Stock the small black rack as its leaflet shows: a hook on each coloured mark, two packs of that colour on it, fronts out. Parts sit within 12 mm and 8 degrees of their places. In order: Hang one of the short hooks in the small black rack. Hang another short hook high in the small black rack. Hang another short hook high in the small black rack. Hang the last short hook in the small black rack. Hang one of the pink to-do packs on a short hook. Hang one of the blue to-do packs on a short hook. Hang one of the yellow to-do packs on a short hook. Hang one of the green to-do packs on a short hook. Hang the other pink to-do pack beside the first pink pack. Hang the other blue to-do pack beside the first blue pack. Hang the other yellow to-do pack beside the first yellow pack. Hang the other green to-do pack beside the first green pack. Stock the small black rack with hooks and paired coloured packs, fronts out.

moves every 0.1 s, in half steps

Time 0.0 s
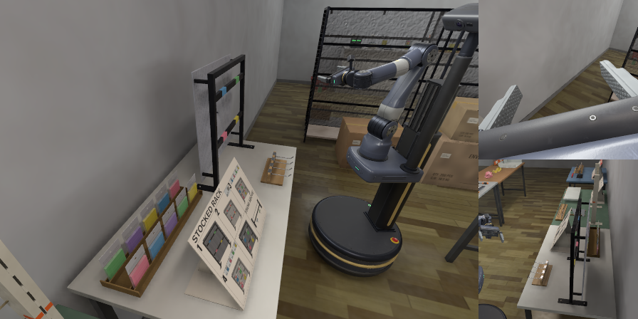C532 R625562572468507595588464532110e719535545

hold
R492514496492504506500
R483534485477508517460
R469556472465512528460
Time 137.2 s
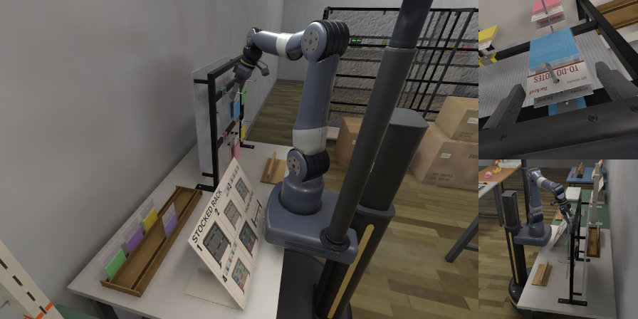C532 R503572500465593509474500403099e562512421

R535456488500496500500
R537436479508480501500
R524424469517460501491
R493414448521444503500
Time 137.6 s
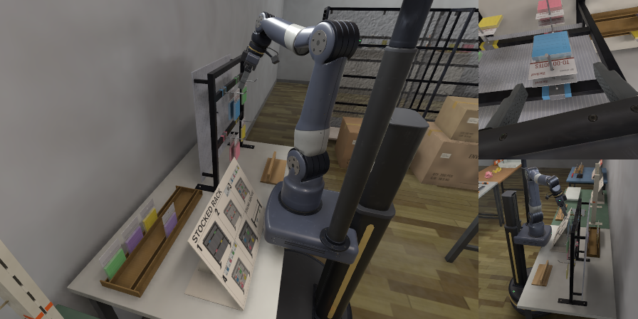C532 R509557495462592510494508401090e566512414

R460414429520436504500
R434424414517434504500
R422438406514432504500
R417460403510432502500
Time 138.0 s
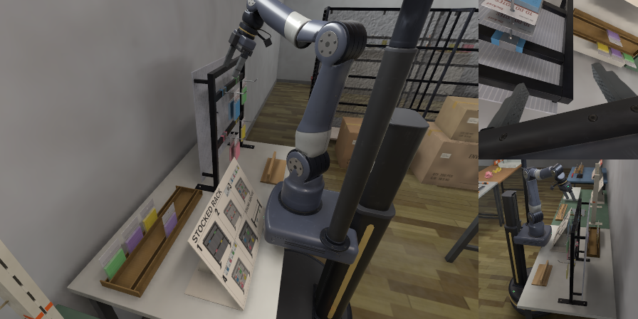C532 R495542476457590500542521412090e569512410

R415478401506432498500
R414502403503432495500
R412524407501432492500
R412548413500432487500
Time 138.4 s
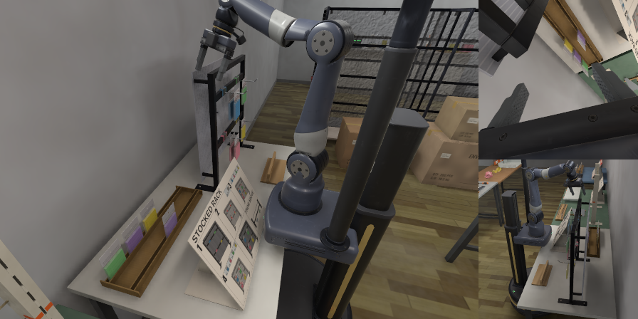C532 R480542457464592485577520439090e564512416

R412568420498434486500
R420586429498438486500
R427598436500440484500
R433606444500442484500
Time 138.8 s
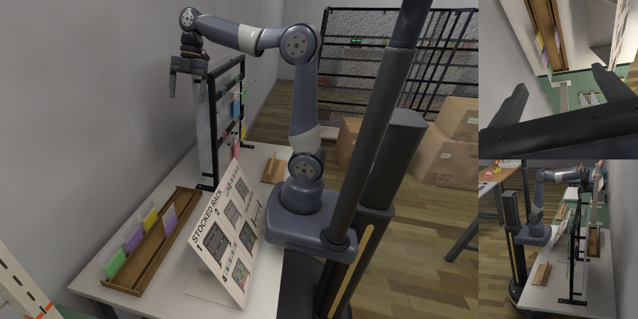C532 R461562440489595472599508488090e547514423

R439610450500444484500
R445612455500444487500
R449614456499444490500
R451616458499442496500
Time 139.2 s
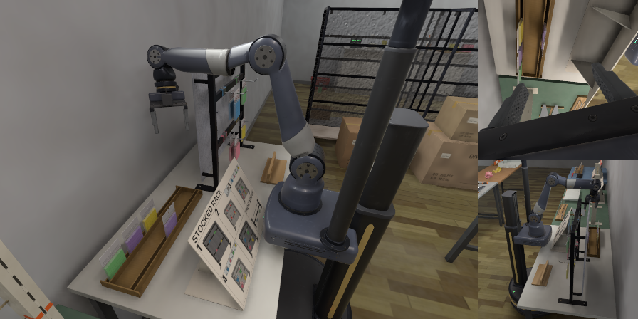C532 R448587430510595472595499530090e526521426

R449618459499440498500
R446616459498438501500
R445614460498438504500
R441612459500436506500
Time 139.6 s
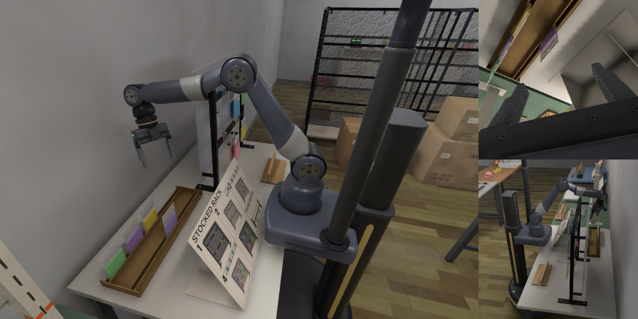C532 R436612421521595478571500570090e507534424

R438610458501436507500
R438610458501438507500
R443604462501444507500
R457588471503458503500
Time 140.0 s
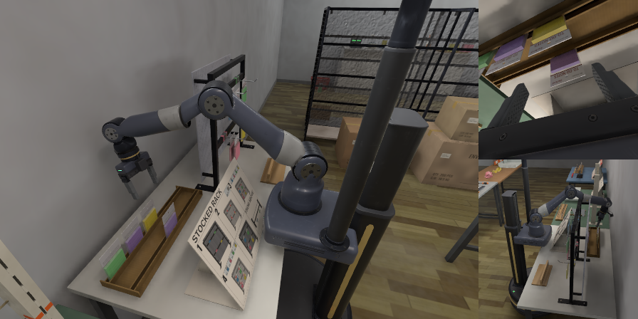C532 R423636412525596489534501594090e490551417

R472566482504472502500
R488534492501486502500
R499508498
hold
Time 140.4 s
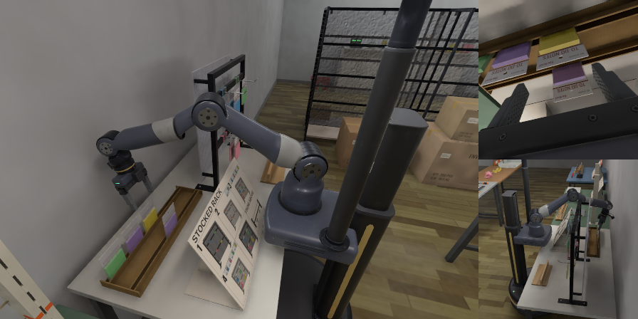C532 R420643410526596493525500597090e485559415

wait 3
R503496503
hold
hold
R504498502
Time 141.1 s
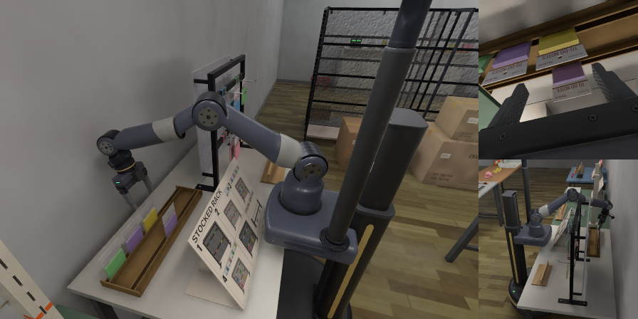C532 R420642410526596493525500597090e485559415

hold
hold
R505524506498500491500
R508550512496500483500
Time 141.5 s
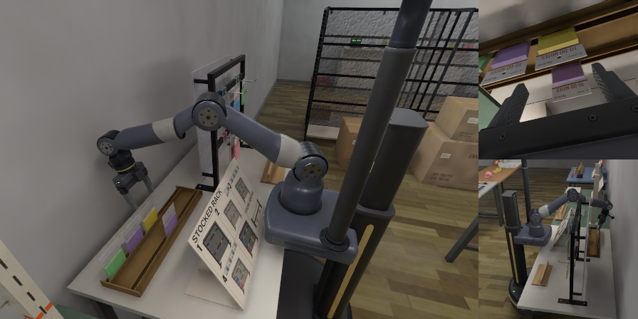C532 R421644411528596492525500597090e484561415

R506560510497500487500
R504550505499500496500
R504530502
R501514502
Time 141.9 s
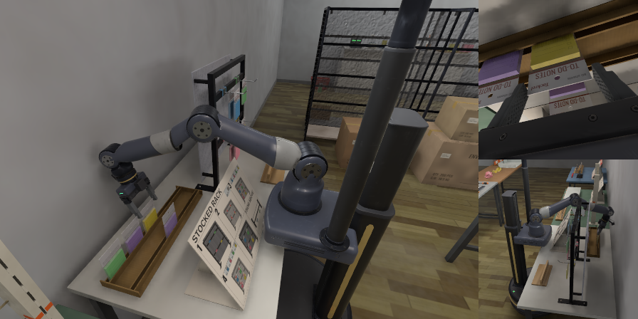C532 R421655412534594491525500597090e480570416

hold
hold
R503498500500500500496
hold
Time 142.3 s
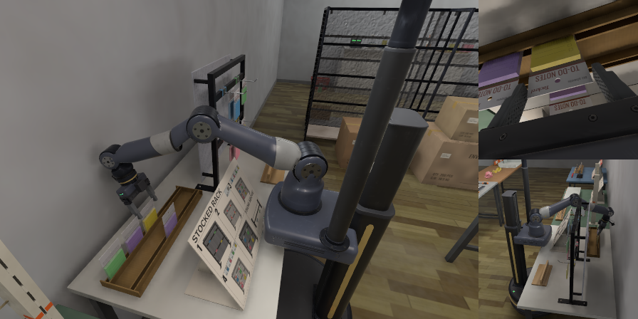C532 R421656412534594491525500597086e480570416

R503498500500500500496
hold
R501498502500500500496
hold
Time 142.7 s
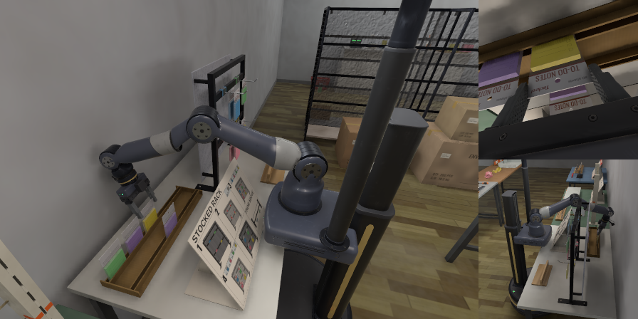C532 R421656412534594491525500597081e480570416

hold
R503498500500500500506
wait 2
R503472503
R503444503500504503500
R507430505501516507500
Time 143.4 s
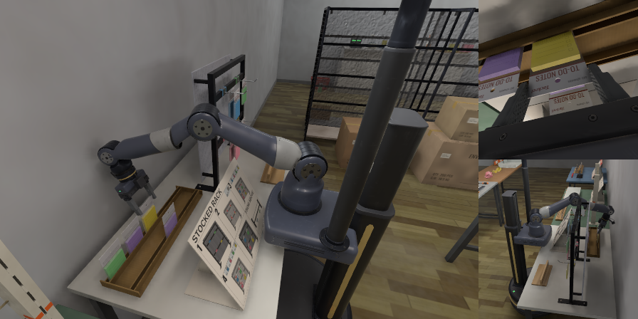C532 R421652412534594491525500597081e481567416

R515428505503530510500
R529416506504544517500
R545402506505556522500
R564394511505562522500
